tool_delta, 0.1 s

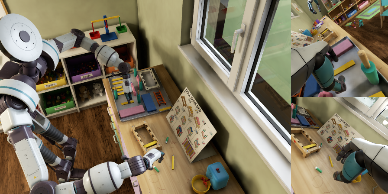R -12 1356 807, 12 98 14, 66 -18 73, 40, tips 22 27 153, 34 88 154, 9 88 154. L -210 1527 1490, 1 100 -7, -26 7 96, 35, tips 23 -20 140, 23 -97 141, 8 -54 92. Base. Camera 1564, -3 71 70, 100 5 0

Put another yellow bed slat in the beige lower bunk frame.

R500500500500500500499t500500500i500500500m500500500 L501492504510500498501t499500500i500500500m500500500 B500500500
